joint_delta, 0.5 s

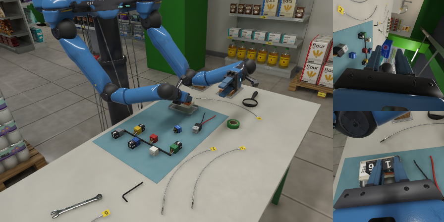R joints -48 27 80 55 -89 112, 315 321 92, -48 69 -55, 82 57 0, 27. L joints 47 30 85 88 -113 -158, 530 397 220, 44 -88 -20, 8 -18 98, 36. Torso joints 651. Base. Camera 1331 -122 693, -81 26 -52, 33 94 -4

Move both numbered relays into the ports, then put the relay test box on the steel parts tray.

R495498448502532456473 L543508501503503510500 B500500500
